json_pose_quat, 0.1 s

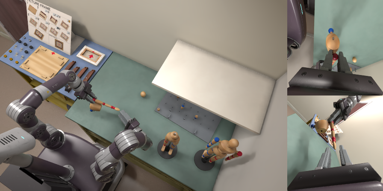R 372 -119 151, 37 93 4, 34 -17 93, 30. L 357 68 187, 5 -44 -90, 98 19 -5, 20. Base. Camera 56 -439 1284, 39 21 -90, 49 -87 0
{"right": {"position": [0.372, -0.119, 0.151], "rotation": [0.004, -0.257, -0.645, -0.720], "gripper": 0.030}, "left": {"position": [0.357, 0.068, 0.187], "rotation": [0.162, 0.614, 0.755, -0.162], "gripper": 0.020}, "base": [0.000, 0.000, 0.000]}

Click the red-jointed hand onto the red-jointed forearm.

{"right": {"position": [0.365, -0.118, 0.156], "rotation": [-0.031, -0.231, -0.635, -0.736]}, "left": {"position": [0.362, 0.113, 0.180], "rotation": [0.155, 0.555, 0.797, -0.178], "gripper": 0.000}}
